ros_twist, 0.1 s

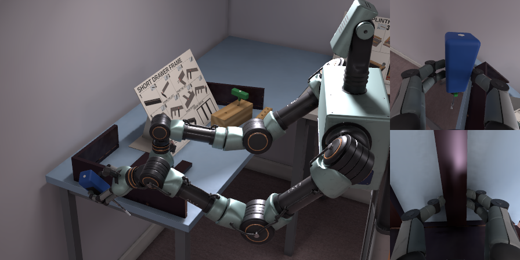R 634 -141 26, 1 0 -100, -94 33 -1, 35, tips 0 -26 144, 12 26 146, -12 27 146. L 770 143 207, 83 -28 -49, -1 -87 49, 35, tips 0 29 146, 12 -23 144, -12 -23 144. Base. Camera 264 1552 1270, 13 -85 -51, -99 -15 0

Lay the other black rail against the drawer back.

right_twist: {linear: {x: 0.006, y: 0.011, z: -0.006}, angular: {x: 0.00, y: 0.09, z: 0.00}}
right_gripper: {position: 0.020}
right_thumb: {thumb_x: 0.000, thumb_y: 0.000, thumb_z: 0.000}
right_index: {index_x: 0.000, index_y: 0.000, index_z: 0.000}
right_middle: {middle_x: 0.000, middle_y: 0.000, middle_z: 0.000}
left_twist: {linear: {x: 0.000, y: 0.000, z: 0.000}, angular: {x: 0.00, y: 0.00, z: 0.00}}
left_gripper: {position: 0.020}
left_thumb: {thumb_x: 0.000, thumb_y: 0.000, thumb_z: 0.000}
left_index: {index_x: 0.000, index_y: 0.000, index_z: 0.000}
left_middle: {middle_x: 0.000, middle_y: 0.000, middle_z: 0.000}
cmd_vel: {linear: {x: 0.000, y: 0.000}, angular: {z: 0.00}}
